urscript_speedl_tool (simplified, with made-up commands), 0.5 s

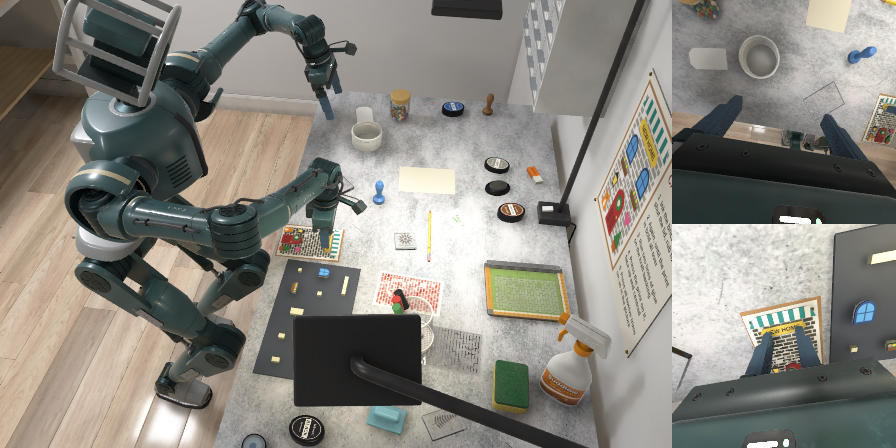R -42 1061 941, -1 100 -1, -13 -1 -99, 31. L -21 903 1284, 26 96 -5, -17 0 -98, 110. Base. Camera 1086, -1 73 68, 100 2 0

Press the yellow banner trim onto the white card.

right: speedl(in_tool([0.000, 0.000, -0.001, 0.01, 0.01, 0.00]), a=5)
right: rq_move(254)
left: speedl(in_tool([0.000, 0.000, 0.000, 0.00, 0.00, 0.00]), a=5)
left: rq_move(0)
set_base([0.000, 0.000, 0.000])
